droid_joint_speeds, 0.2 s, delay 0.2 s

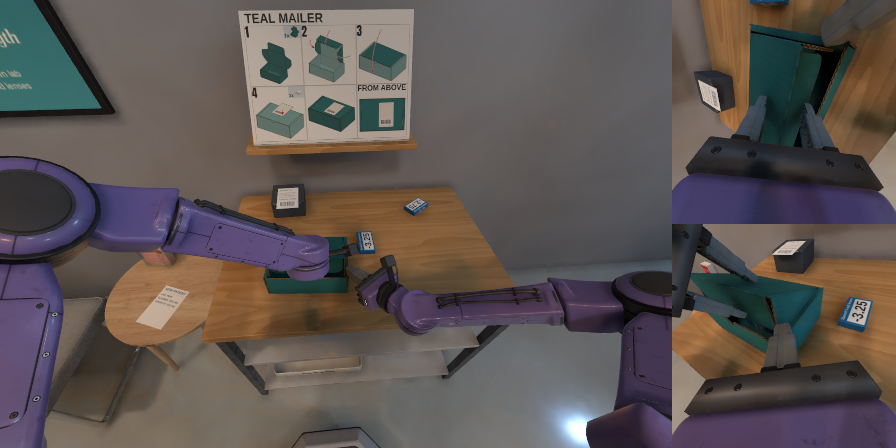R joints 86 55 59 125 -34 45 94, 511 -80 97, 77 53 -36, 56 -83 0, 0. L joints 123 8 46 106 56 54 0, 542 14 121, 58 -4 -81, -81 6 -58, 48. Torso joints 646. Base. Head -5 45. Camera 129 -7 664, 70 -6 -71, -8 -100 0

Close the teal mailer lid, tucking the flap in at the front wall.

[0.31, 0.34, -0.13, 0.38, 0.32, 0.21, -0.31, 1.00, -0.17, 0.13, 0.26, -0.50, 1.42, 0.30, -1.62, 0.30, 0.000, 0.000, 0.000, 0.00, 0.00, 0.00]
